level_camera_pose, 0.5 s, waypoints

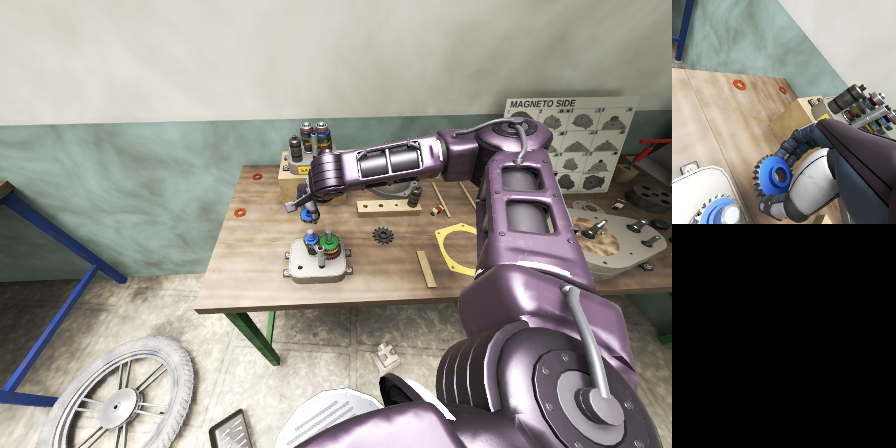R -66 427 412, 0 100 1, -47 -1 88, 38, tips 12 12 104, 20 63 106, 5 63 105, -9 34 48, -18 34 44. Base. Head -29 49. Camera 561, 0 75 66, 100 0 0
R484607353500600501453499588038t500500500i500500500m500500500r500500500l500500500 B500500500 E500500

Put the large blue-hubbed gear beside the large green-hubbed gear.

R501599343500600500453500588024t502527493i498485497m499488496r500501499 B500501500
